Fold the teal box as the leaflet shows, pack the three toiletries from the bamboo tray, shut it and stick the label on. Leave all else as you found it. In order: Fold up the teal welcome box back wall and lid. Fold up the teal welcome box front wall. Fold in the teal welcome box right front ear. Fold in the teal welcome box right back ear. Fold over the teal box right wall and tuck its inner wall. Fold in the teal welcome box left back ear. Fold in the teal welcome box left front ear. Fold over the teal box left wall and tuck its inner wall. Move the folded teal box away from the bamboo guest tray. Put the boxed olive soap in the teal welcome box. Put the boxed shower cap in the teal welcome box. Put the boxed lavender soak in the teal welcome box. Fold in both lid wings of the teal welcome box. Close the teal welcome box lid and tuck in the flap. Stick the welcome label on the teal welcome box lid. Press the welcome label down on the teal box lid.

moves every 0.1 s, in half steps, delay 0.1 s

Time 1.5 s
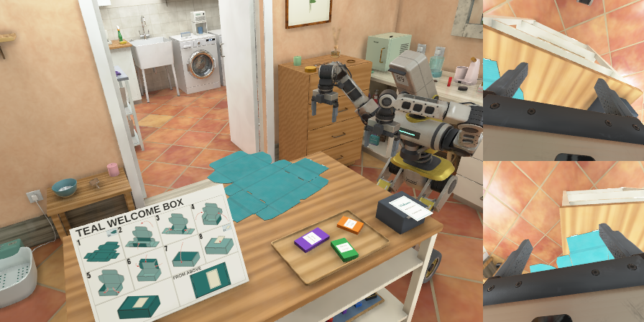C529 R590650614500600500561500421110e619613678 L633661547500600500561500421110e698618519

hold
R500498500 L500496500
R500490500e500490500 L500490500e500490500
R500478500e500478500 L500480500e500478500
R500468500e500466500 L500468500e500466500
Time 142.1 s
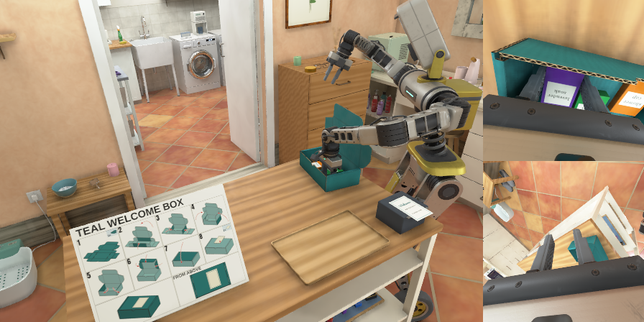C529 R601617649456590496590544494032e669594702 L583694545500600500471500596055e614611486

hold
hold
R500502500 L500494500
R503508494501500494500 L500456500
R507516491501500488500 L500412498
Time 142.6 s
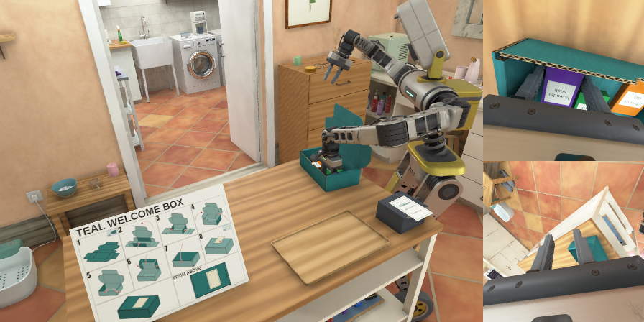C529 R601617649456590496590544494032e669594702 L583693545500600500471500596062e614611486

R507520489501498486500 L500390496500496500500e516446481
R507522489499498488500 L505388488500488498500e520444480
R507522489499500486500 L515392465502466498500e536450459
R507520487501500486500 L527398442502442496500e552460440
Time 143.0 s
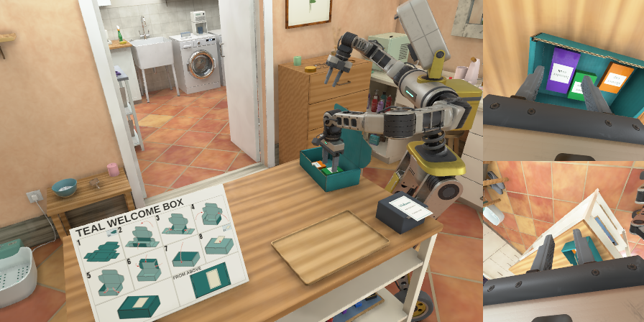C529 R602621646464593496593536495032e666593701 L583672544500600500467500594062e617601482

R507520485501498486500 L535408429505426494500e562468435
R507520487501498486500 L538418431505420494500
R507520491501498486500 L543428442502420496500
R507520489499500488500 L548436454500420496500
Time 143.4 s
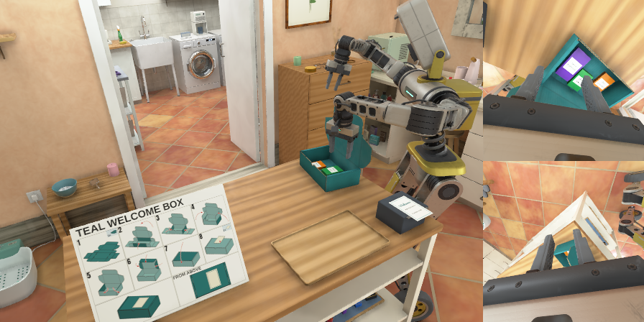C529 R604626643475597496597524496032e662592699 L591650529501600504421498562062e633594466

R507520489499500488500 L555446467500420496500
R507520489501498486500 L558452483500422498500e547482474
R507520489501498486500 L552462521500434498500
R507520489499500486500 L543472560498450498500
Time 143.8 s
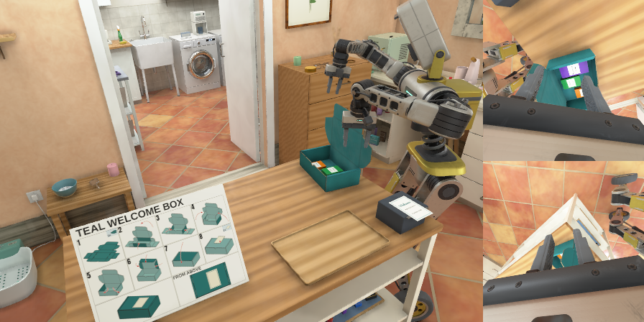C529 R606630641485599496599515497032e658591697 L602639523499600505400499509062e642590461

R507520489499500486500 L521486596498478498500
R507520489501498486500 L505498617498502500500
R507520489501498488500 L499506626498512500500e425458600
R507518491501500488500 L497506618500514500500e437464601
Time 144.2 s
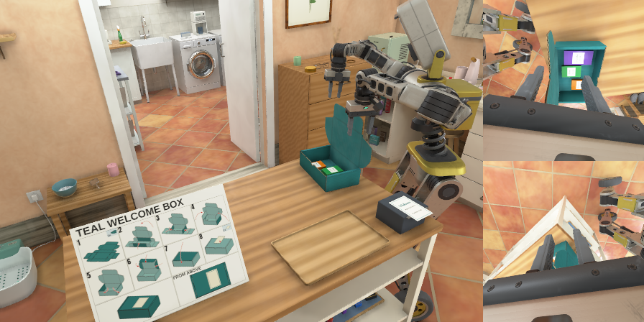C529 R607635638495600497600504498032e654591695 L607636544499600504400500497062e628581477

R505512494 L499504576
R502504496
L498500502
hold
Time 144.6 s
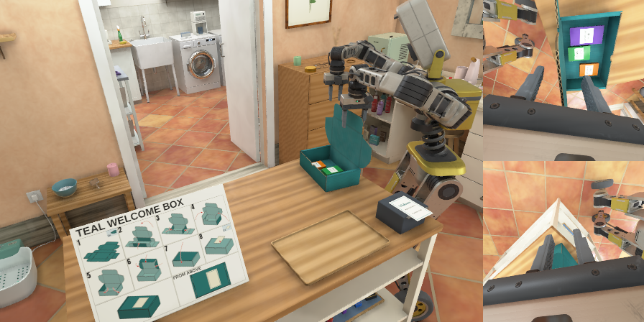C529 R608637637500600497600500498032e653591694 L607637557500600503400500502062e624578485

B500500501
B500500510
B500500526
R498500498 L500500496 B500500543
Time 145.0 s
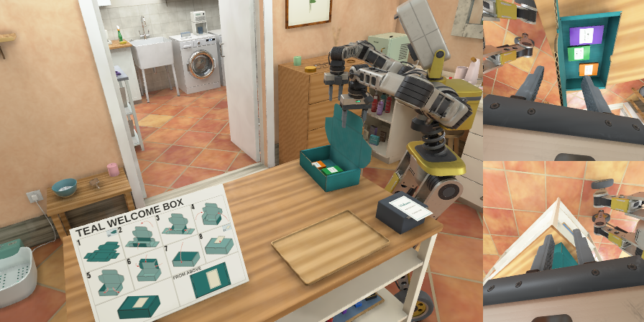C529 R607637635500600497600500499032e649591693 L607637556500600504400500500062e627579483

R498500498500498498500 B500500556
R498500498 B500500564
R500500498 B500500564
B500500559
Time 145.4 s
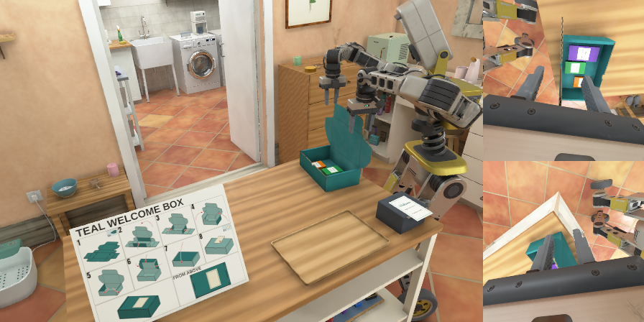C529 R598637619501600497598499517032e628591682 L612637540499600504401500483062e645579472

B500500547
B500500531
R500500502 B500500513
R500500504 L500500502
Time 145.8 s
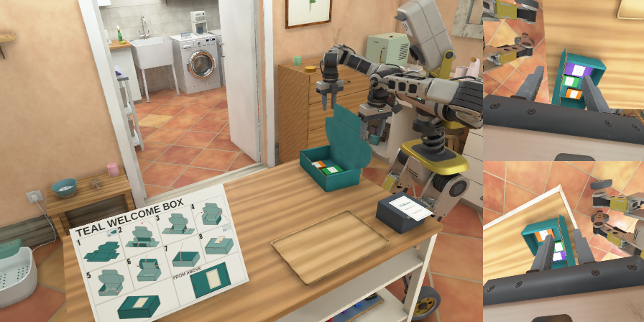C529 R594637607501600497596499529032e619591675 L616637531498600504404500471062e655579467

hold
hold
hold
R488528495503500494504 L488528495503500494474
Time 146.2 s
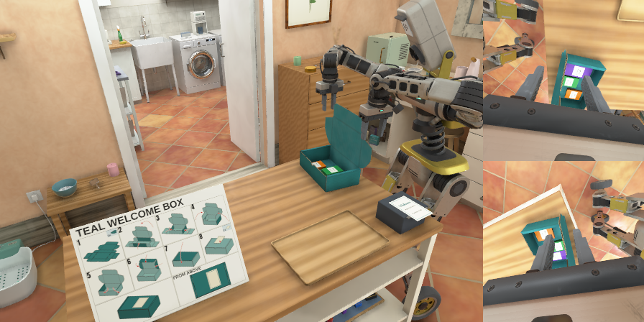C529 R593637607501600497596499529032e618591675 L616637531499600504404500471062e655579467

R479556490503500490500 L479556492503500488500
R483572492 L483570492
R496564498500500498500 L496564498500500496500
R506538503 L504538500
